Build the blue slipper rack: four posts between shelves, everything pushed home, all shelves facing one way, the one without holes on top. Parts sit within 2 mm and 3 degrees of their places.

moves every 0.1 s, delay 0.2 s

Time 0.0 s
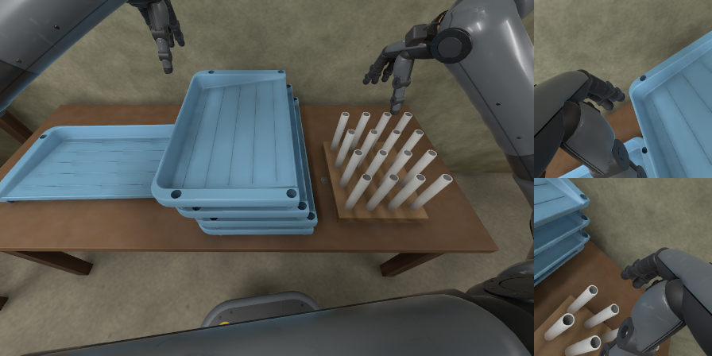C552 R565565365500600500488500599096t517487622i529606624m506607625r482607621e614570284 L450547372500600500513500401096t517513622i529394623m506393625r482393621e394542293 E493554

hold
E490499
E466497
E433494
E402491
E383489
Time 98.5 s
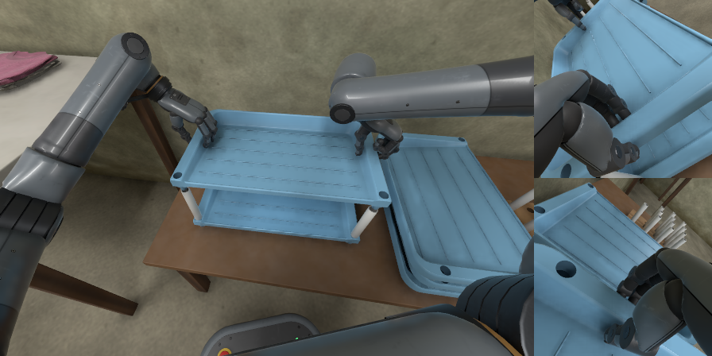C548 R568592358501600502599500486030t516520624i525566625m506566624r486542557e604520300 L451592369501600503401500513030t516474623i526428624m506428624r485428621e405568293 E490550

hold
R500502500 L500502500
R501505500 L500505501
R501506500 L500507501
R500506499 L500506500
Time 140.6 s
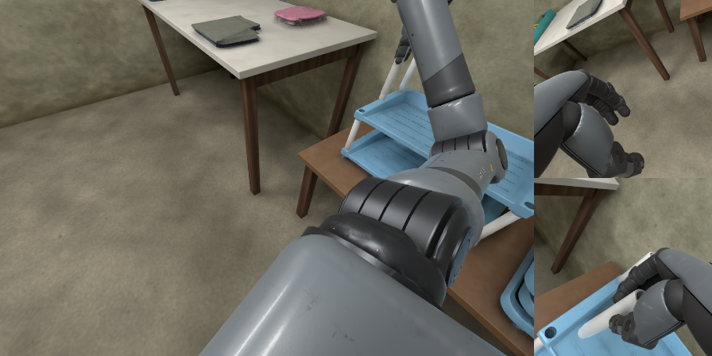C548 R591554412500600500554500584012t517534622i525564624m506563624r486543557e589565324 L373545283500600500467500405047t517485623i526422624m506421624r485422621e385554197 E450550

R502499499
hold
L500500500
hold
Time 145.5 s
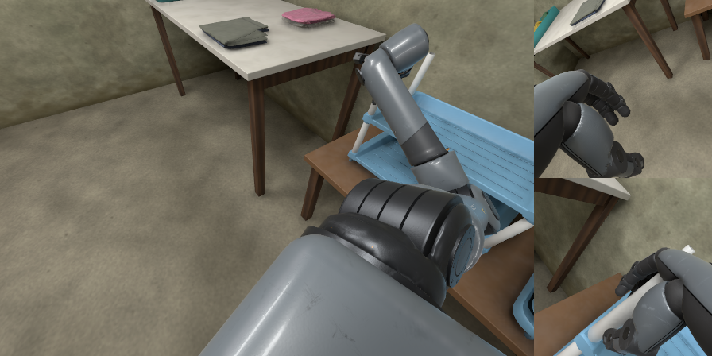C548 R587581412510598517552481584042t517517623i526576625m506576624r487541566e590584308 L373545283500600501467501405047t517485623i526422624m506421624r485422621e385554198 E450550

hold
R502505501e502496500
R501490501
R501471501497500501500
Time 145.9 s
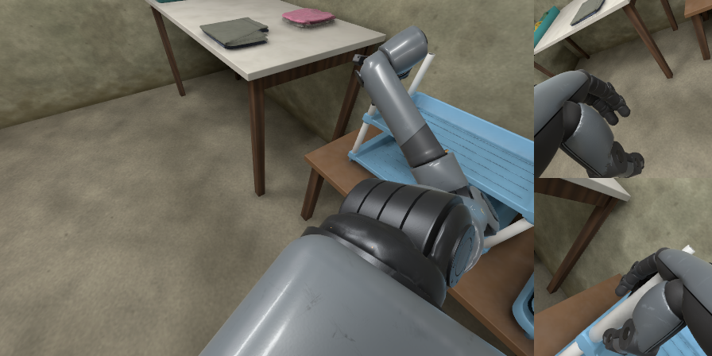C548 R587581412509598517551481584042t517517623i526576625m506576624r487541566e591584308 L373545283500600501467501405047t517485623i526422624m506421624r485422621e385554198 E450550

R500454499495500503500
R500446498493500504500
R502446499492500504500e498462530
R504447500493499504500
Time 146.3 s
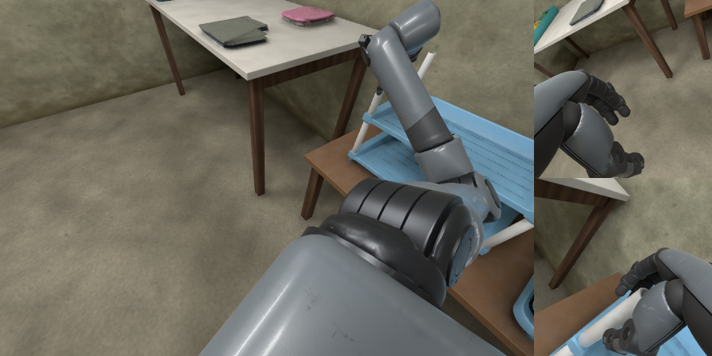C548 R586568411506599510552488584042t517517623i526576625m506576624r487541566e590575317 L373545283500600500467500405047t517485623i526422624m506421624r485422621e385554197 E450550

R505449499494498504500
R509457497497496502500
R513468496499495500500
R511484497500497500500
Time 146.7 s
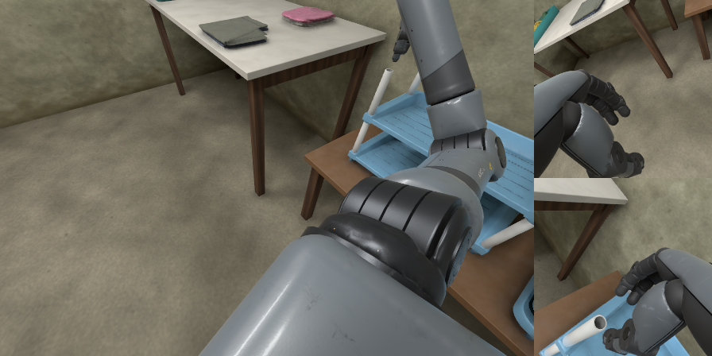C548 R588545411500600500551500586042t517517623i526576625m506576624r487541566e588560326 L373545283500600500467500405047t517485623i526422624m506421624r485422621e385554197 E450550

R504495499
hold
hold
B498500498
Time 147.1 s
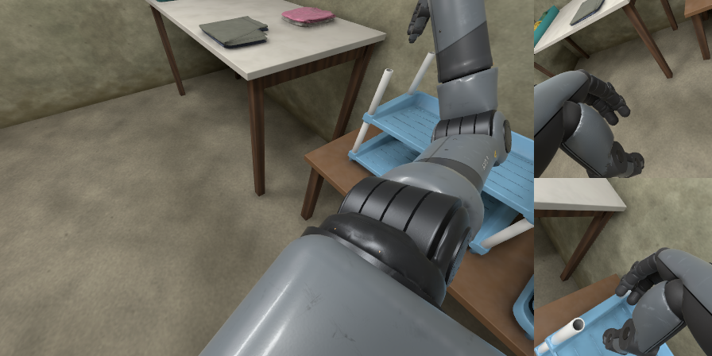C548 R591539409500600500547500588042t517517623i526576625m506576624r487541566e588558327 L373545283500600500467500405047t517485623i526422624m506421624r485422621e385554197 E450550

B493500494
B485500487
R502500499 B476500480
R503500499 B468501473
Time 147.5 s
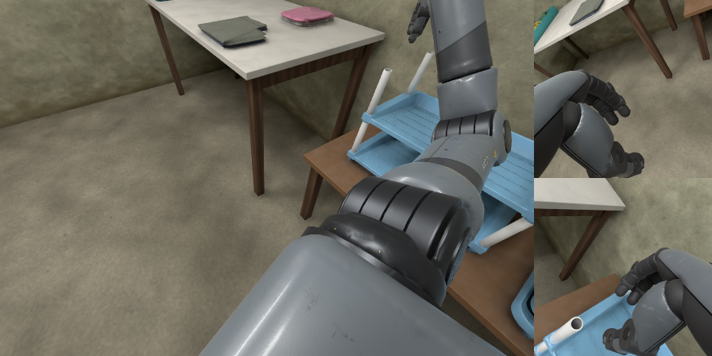C549 R591539409500600500547500588042t517517623i526576625m506576624r487541566e590557326 L373545283500600500467500405047t517485623i526422624m506421624r485422621e386554197 E450550

R503500499 B461501467
L501499500 B455501462
B449502459
R501499498 B444502453
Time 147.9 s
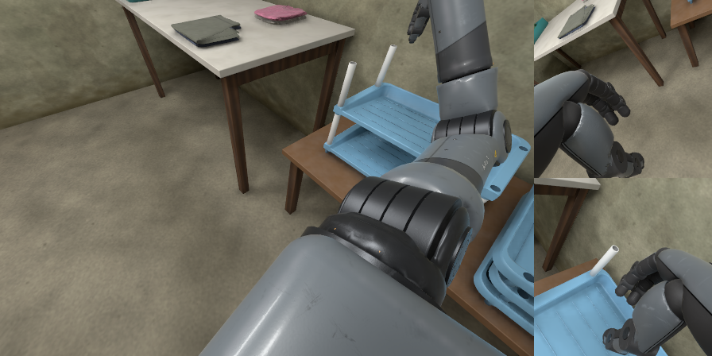C548 R592539410500600500547500588042t517517623i526576625m506576624r487541566e591558324 L373545283500600500467500405047t517485623i526422624m506421624r485422621e386554197 E450550

L502499499 B439503448
B435503445
R501499499 B432504442
L500500500 B430504442
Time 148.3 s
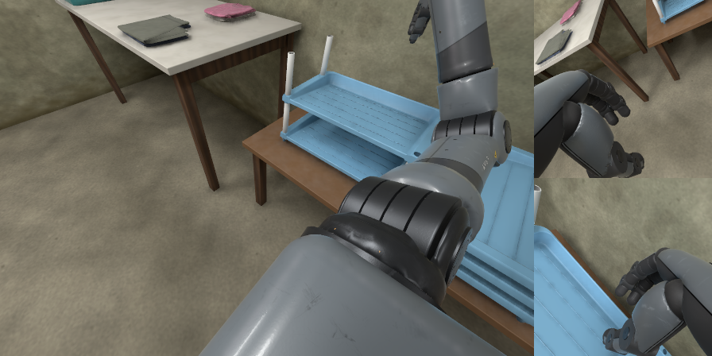C548 R592539409500600500547500588042t517517623i526576625m506576624r487541566e593558323 L373545283500600500467500405047t517485623i526422624m506421624r485422621e387554198 E450550

L500500500 B429504441
B429504442
B430504442
B432504443
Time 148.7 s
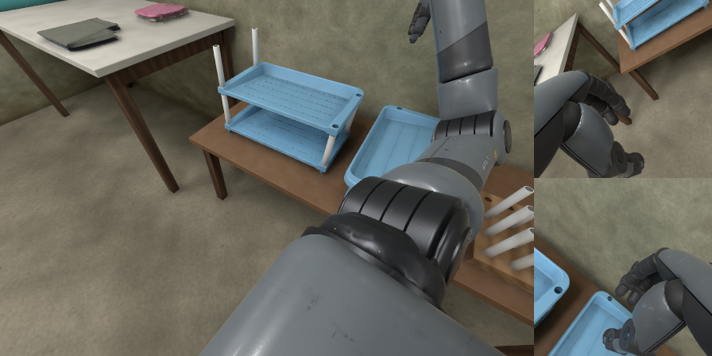C548 R592539409500600500547500588042t517517623i526576625m506576624r487541566e593558323 L373545283500600500467500405047t517485623i526422624m506421624r485422621e387554198 E450550

B435504445
B438503449
B443503453
B448503457
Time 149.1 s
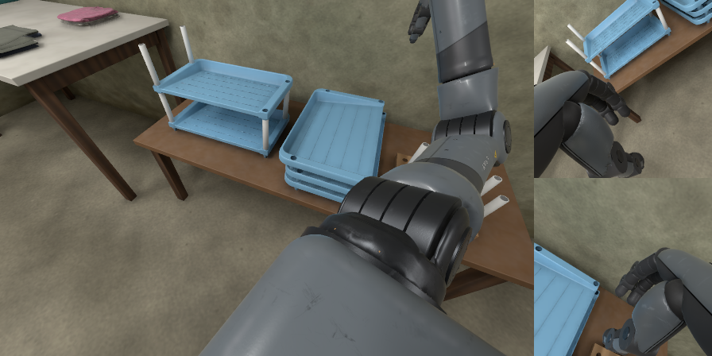C548 R592539409500600500547500588042t517517623i526576625m506576624r487541566e592558324 L373545283500600500467500405047t517485623i526422624m506421624r485422621e386554198 E450550

L498501500 B454502461
B460502469
R498500500 L498501499 B467501475
B475501480
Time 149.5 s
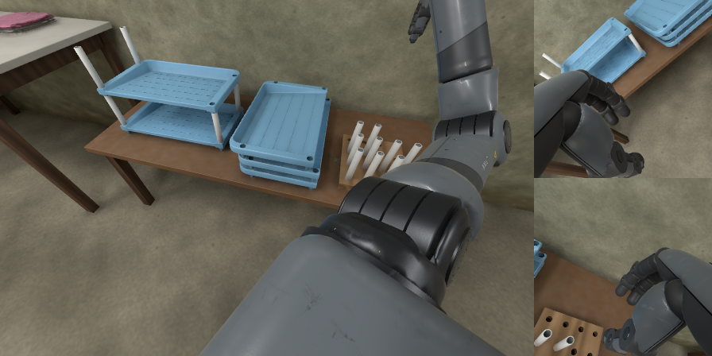C548 R592539409499600500547500588042t517517623i526576625m506576624r487541566e590558325 L373545283500600500467500405047t517485623i526422624m506421624r485422621e385554198 E450550

R498500501 B483501487
R497500502 L498501500 B491501493
hold
hold
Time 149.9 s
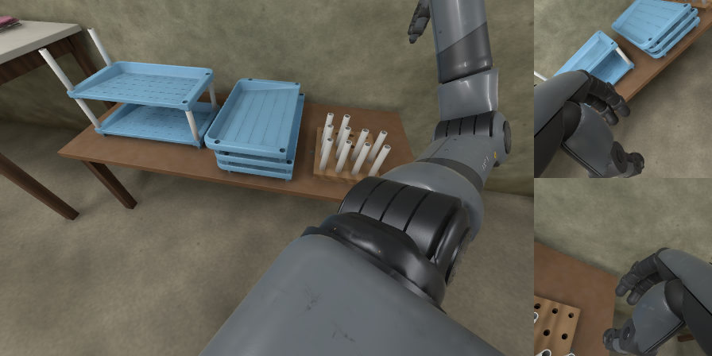C548 R591539410500600500547500588042t517517623i526576625m506576624r487541566e587558327 L373545283500600500467500405047t517485623i526422624m506421624r485422621e385554197 E450550

hold
hold
hold
hold
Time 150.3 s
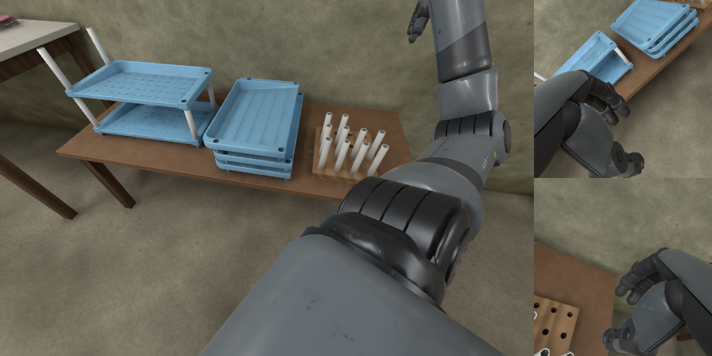C548 R591539410500600500547500588042t517517623i526576625m506576624r487541566e588558327 L372545283500600500467500405047t517485623i526422624m506421624r485422621e385554197 E450550

hold
hold
hold
hold
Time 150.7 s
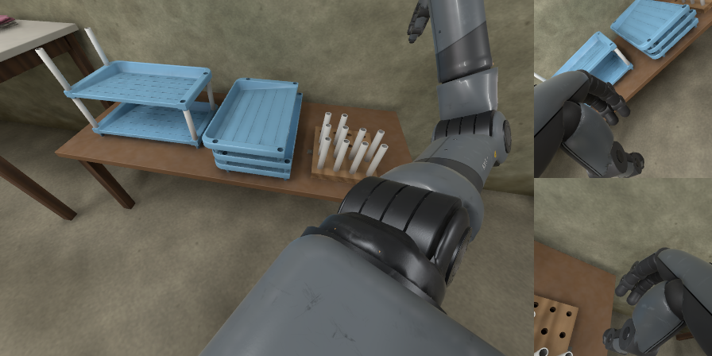C548 R591539410500600500547500588042t517517623i526576625m506576624r487541566e588558327 L373545283500600500467500405047t517485623i526422624m506421624r485422621e385554197 E450550

R506510491 B500500500
R512522483500499500500
R513536483
R510546487500499500500
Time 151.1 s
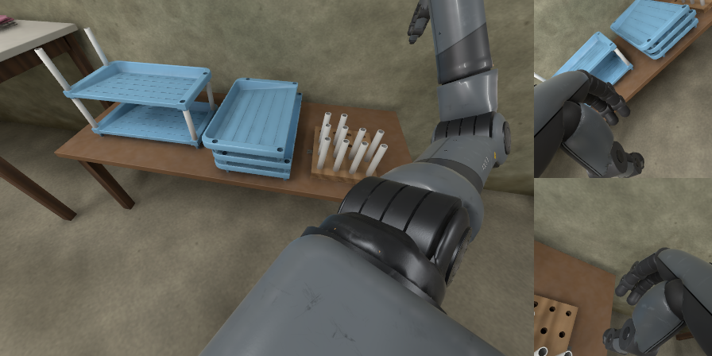C548 R593542407500600500547500588042t517517623i526576625m506576624r487541566e589563324 L373545283500600500467500405047t517485623i526422624m506421624r485422621e385554197 E450550

R507552491500499500500e503537473
R505554493e502532473
R503554495499499500500
R502554497
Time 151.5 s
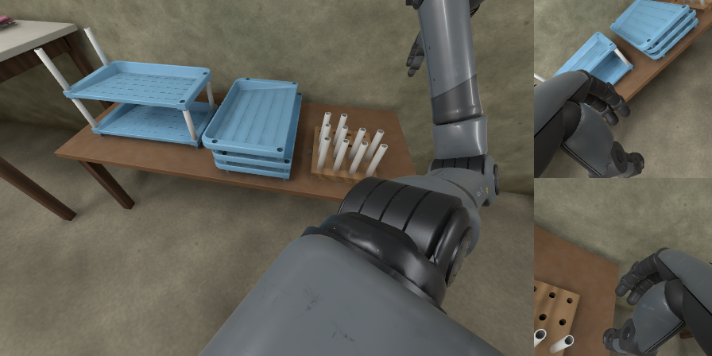C548 R597562402500600501546499589042t517517623i526576625m506576624r487541566e590579313 L373545283500600500467500405047t517485623i526422624m506421624r485422621e385554197 E450550

R501554498
R501553498
R500546499
R500537500
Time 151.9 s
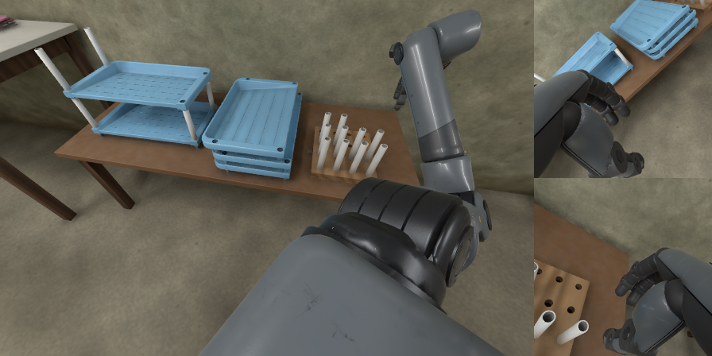C548 R598586401500600500545500589042t517517623i526576625m506576624r487541566e588590303 L373545283500600500467500405047t517485623i526422624m506421624r485422621e385554197 E450550

R500521500
hold
hold
hold
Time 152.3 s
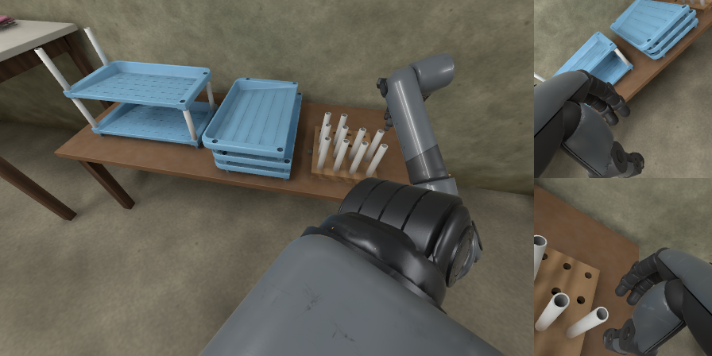C548 R598599401500600500545500589042t517517623i526576625m506576624r487541566e586594299 L373545283500600500467500405047t517485623i526422624m506421624r485422621e385554197 E450550

hold
hold
R499509504e501500498
R499518507
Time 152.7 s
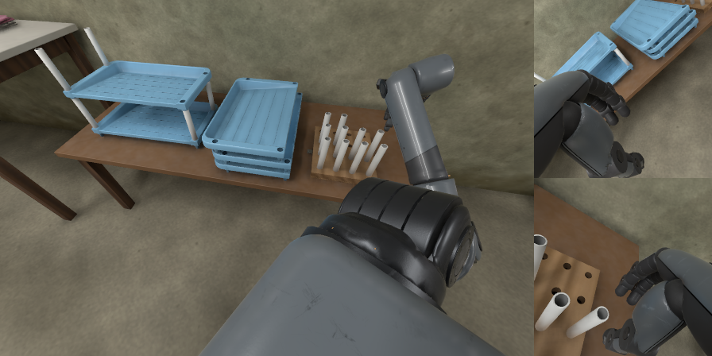C548 R598599401500600500545500589042t517517623i526576625m506576624r487541566e586594299 L372545283500600500467500405047t517485623i526422624m506421624r485422621e385554197 E450550

R499523507501499500500
R499525505
R499526502
R499526500t500503500i500498500m500498500
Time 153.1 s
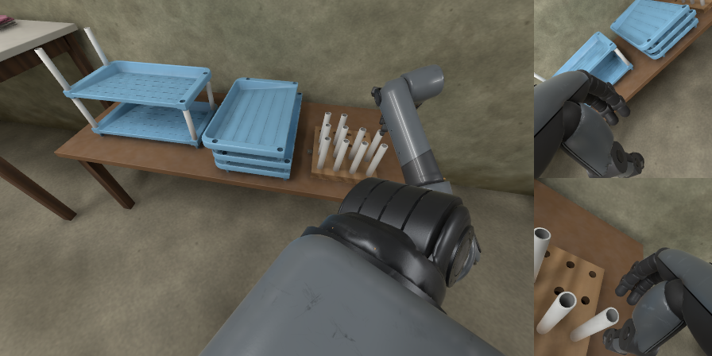C548 R598608403500600500544500590042t517517623i526576625m506576624r487541566e585596298 L372545283500600500467500405047t517485623i526422624m506421624r485422621e385554197 E450550

R499525500t500508500i499492500m500492500
R500521500t500511500i499488500m500489500
R500512500t500510500i499488500m500489500
Rt500509500i500495500m500496500
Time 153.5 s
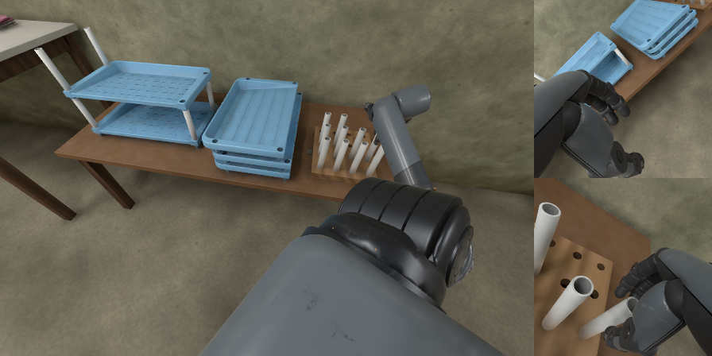C548 R597618403500600501544499590028t517524623i526569625m506569624r487541566e582599295 L372545283500600500467500405047t517485623i526422624m506421624r485422621e385554197 E450550

Rt500502500i500496500m500496500
Rt500505499i500495499m500496499
Rt503524490i499485494m500486494r500500498
Rt506542478i498477490m500480489r500500497
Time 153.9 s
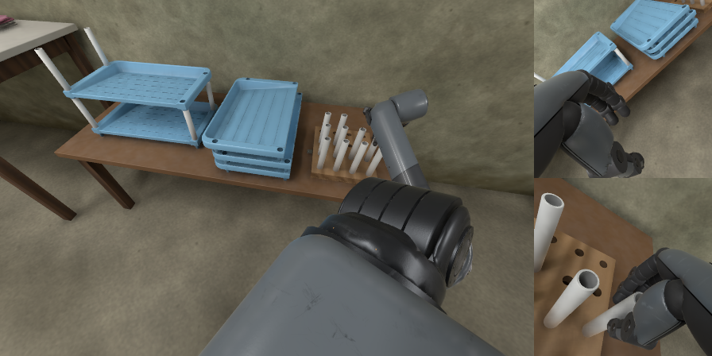C548 R597619403500600501544499590017t517529623i525563625m506563624r487541566e582600295 L373545283500600500467500405047t517485623i526422624m506421624r485422621e385554197 E450550

Rt506542477i498477490m500480489
Ri498476490m500479489r500500497
Rt506538480i498477491m500480490r500500497
R500498500t505533484i498479492m500482491
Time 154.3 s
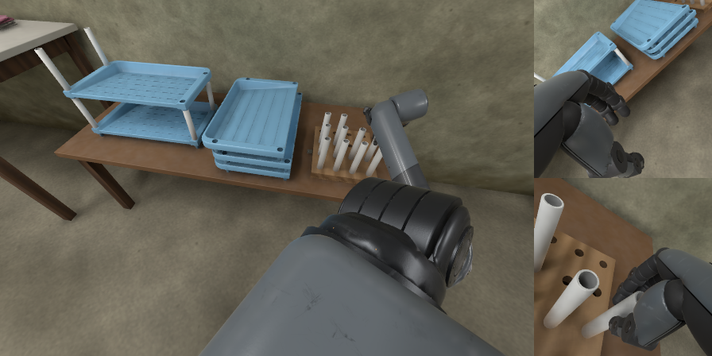C548 R597619403500600501544499590012t516533622i525562624m506562624r487541563e582599295 L372545283500600500467500405047t517485623i526422624m506421624r485422621e385554197 E450550

R500490499t505528488i499482493m500484493r500500497
R500479499t504522492i499486495m500488495
R500468499t503518494i499488496m500490496r500501497
R500460500t503522492i499486495m500488495
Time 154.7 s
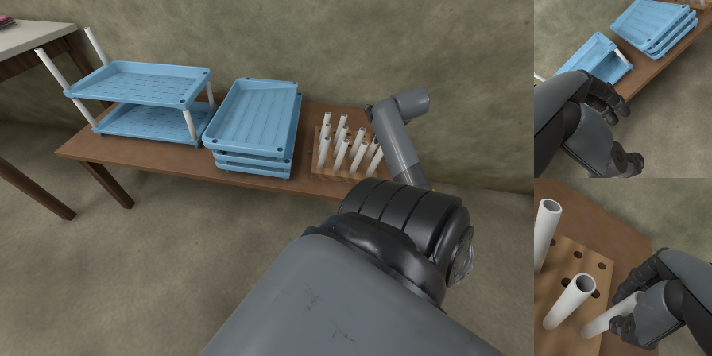C548 R598615403500600501544499590013t517532623i525562625m506561624r487541559e583598296 L372545283500600500467500405047t517485623i526422624m506421624r485422621e385554197 E450550

R500453500t505537481i498478490m500481490r500501499
R500449500t508546472i498473487m500477486r500501499e510480518
R500447500i498473487m500476486e510477519
R501447500t508547471i498471486m500474485e508476521
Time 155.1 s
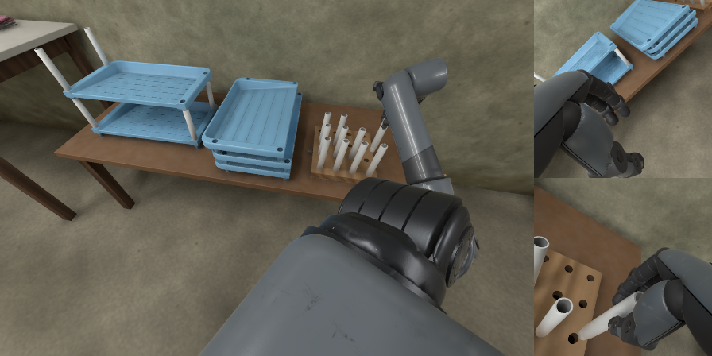C548 R597596403500600501544499590012t517532623i525561624m506561624r487542557e586592302 L372545283500600500467500405047t517485623i526422624m506421624r485422621e385554197 E450550

R501447501e506476522
R500448503e505474524
R498453513499499500500e502470528
R496461525499498500500e499467529
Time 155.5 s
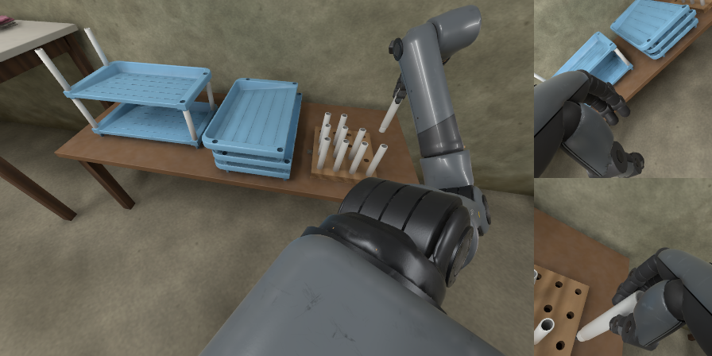C548 R598573404500600501544499590012t516533622i525561625m506561624r486542557e589582311 L372545283500600500467500405047t517485623i526422624m506421624r485422621e385554197 E450550

R494475532500497500500
R492488530501497500500
R495495518
R498499506
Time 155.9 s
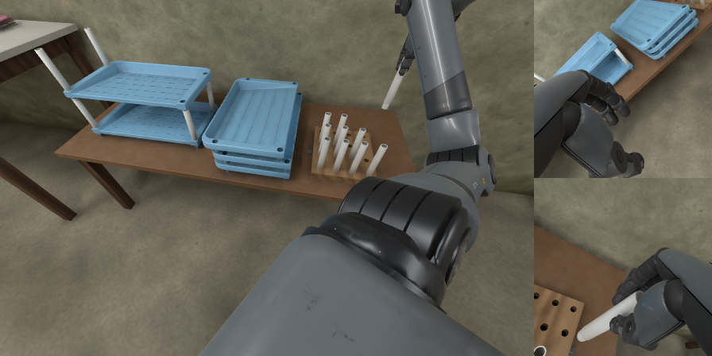C548 R595561415500600500541501591012t515533622i525561625m506561624r486542557e588569323 L373545283500600500467500405047t517485623i526422624m506421624r485422621e385554197 E450550

hold
hold
hold
B506500505
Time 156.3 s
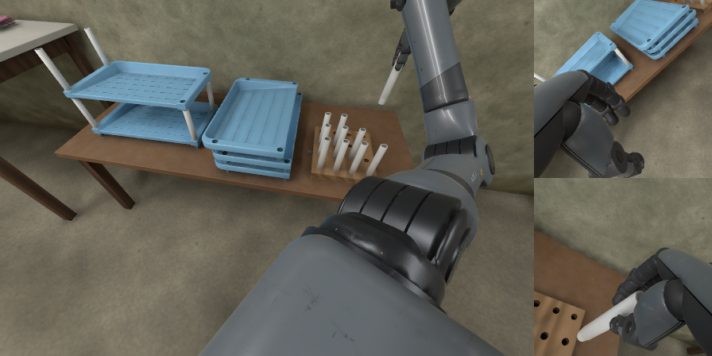C548 R594561417500600500540500591012t515533622i525561625m506561624r486542557e587569324 L372545283500600500467500405047t517485623i526422624m506421624r485422621e385554197 E450550

R501500500t510546471 B517500513
B529501522
R496500502 L496503501 B539501529
R496500501 B548501535
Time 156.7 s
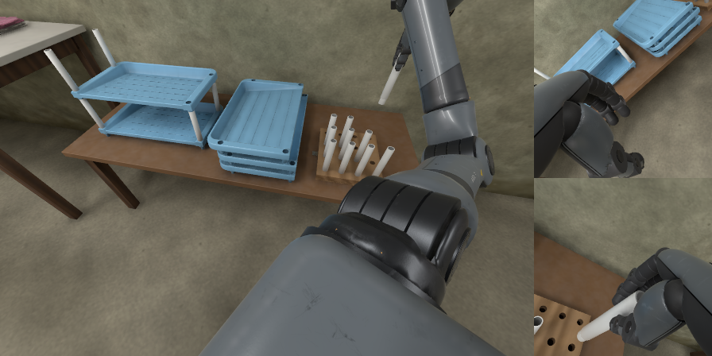C548 R595561417499600501540500591012t516533622i525561625m506561624r486542557e587569324 L372545283500600500467500405047t517485623i526422624m506421624r485422621e384554197 E450550

B556502540
R499500501 B561502546
B564503549
R498499500 B566503550
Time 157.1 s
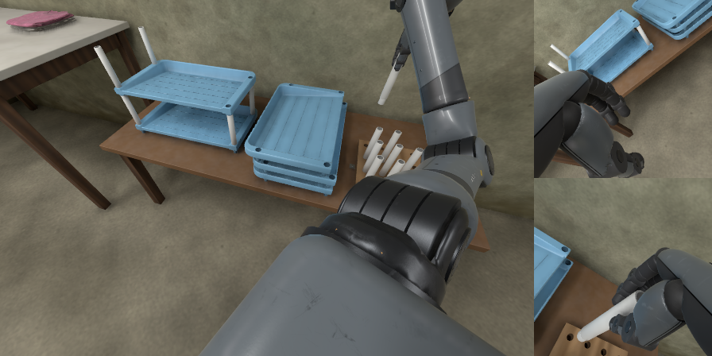C548 R594561417499600500540500591012t516533622i525561625m506561624r486542557e587569324 L372545283500600500467500405047t517485623i526422624m506421624r485422621e384554197 E450550

B564503549
B560502544
R501499499 B554502540
B547502535
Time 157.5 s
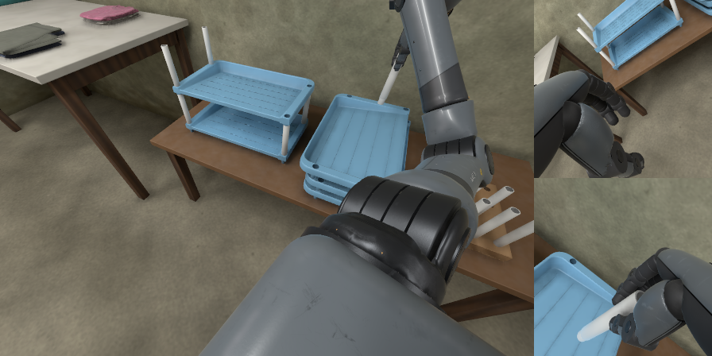C549 R594561417500600500540500591012t516533622i525561625m506561624r486542557e588569324 L372545283500600500467500405047t517485623i526422624m506421624r485422621e385554197 E450550

R502499499 B537501529
R502499498 B526501519
B514500509
R504500498 L503498499
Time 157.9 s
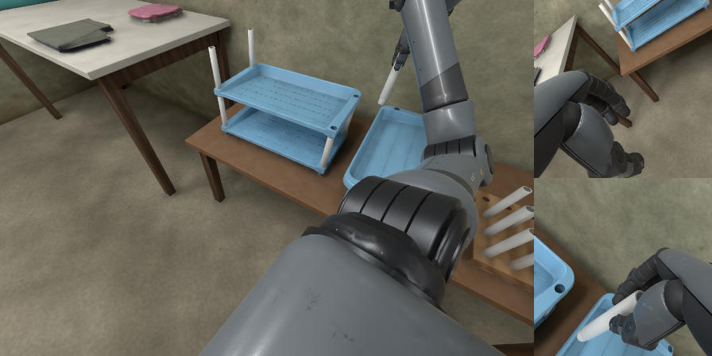C549 R595561417500600500540500591012t516533622i525561625m506561624r486542557e588569323 L373546283500600500467500405047t517485623i526422624m506421624r485422621e386554197 E450550

hold
hold
hold
Rt510546472m500473484
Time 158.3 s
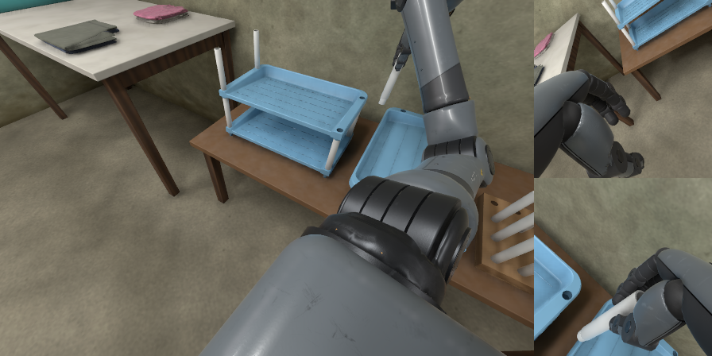C548 R595561417500600500541500591012t516533622i525561625m506561624r486542557e587569324 L372545283500600500467500405047t517485623i526422624m506421624r485422621e384554197 E450550

hold
hold
hold
hold
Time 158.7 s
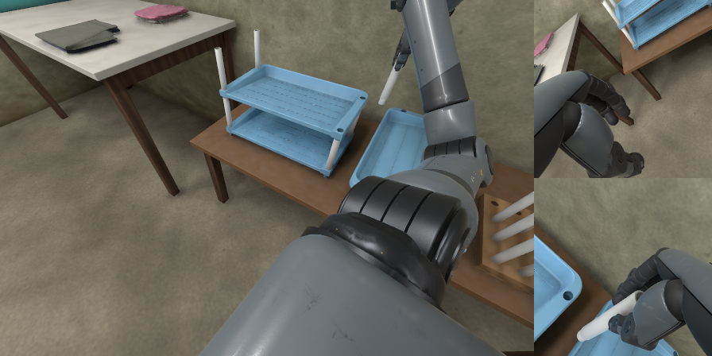C548 R595561417500600500540500591012t518533622i525561625m506560624r486542557e587569324 L372545283500600500467500405047t517485623i526422624m506421624r485422621e385554197 E450550

hold
R499492509
R498483520500499500500
R497480531500498500500
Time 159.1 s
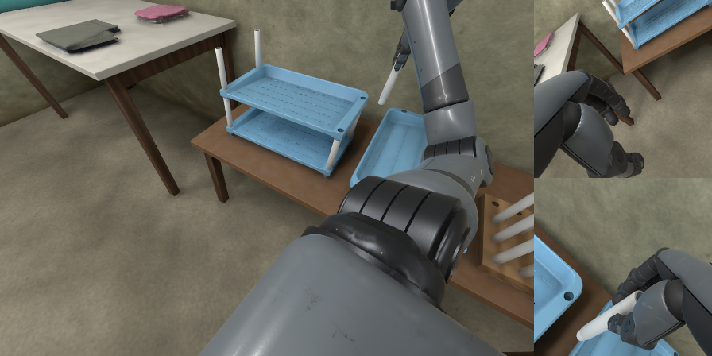C548 R595560419500600500540500591012t518533623i525561625m506560624r486542557e587567325 L372545283500600500467500405047t517485623i526422624m506421624r485422621e385554197 E450550

R496483538500497500500
R496494539
R497507534501499500500
R499519520
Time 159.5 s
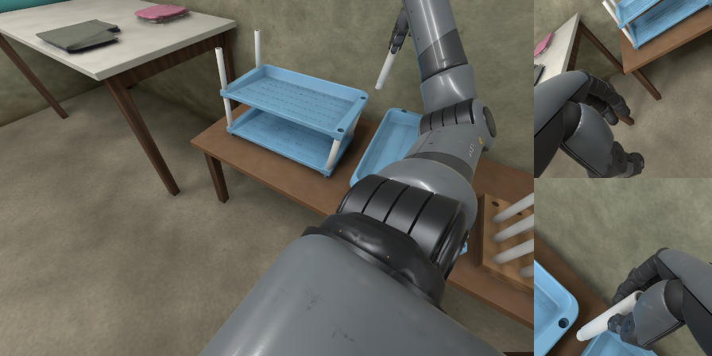C548 R593553431500600499538501593012t518533623i525561625m506560624r486542557e583556332 L373545283500600500467500405047t517485623i526422624m506421624r485422621e385554197 E450550

R500524507
R500518501
hold
hold
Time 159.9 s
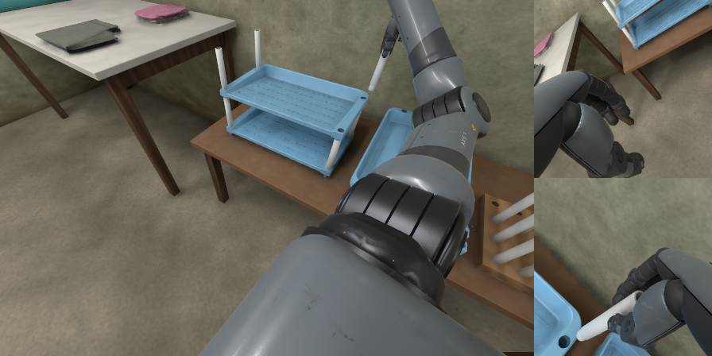C548 R593562439499600500537500593012t518533623i525561625m506560624r486542557e580554335 L372545283500600500467500405047t517485623i526422624m506421624r485422621e385554197 E450550

hold
R495502497501500499500
R489504494502500498500e507511491
R486505492503500498500
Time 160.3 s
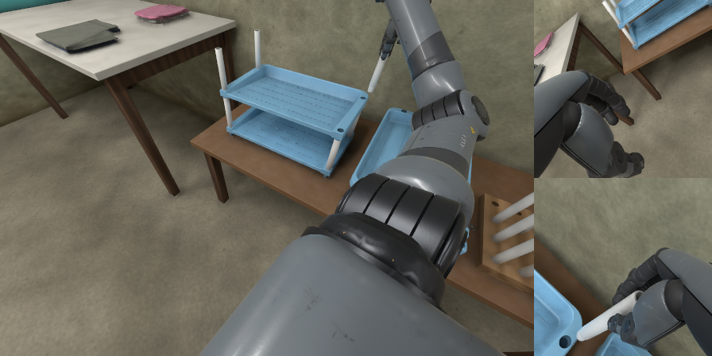C548 R592562438500600501537499593012t518533623i525561625m506560624r486542557e581555335 L372545283500600500467500405047t517485623i526422624m506421624r485422621e385554197 E450550

R486505492
R490506494501500499500
R496506498
R500506500
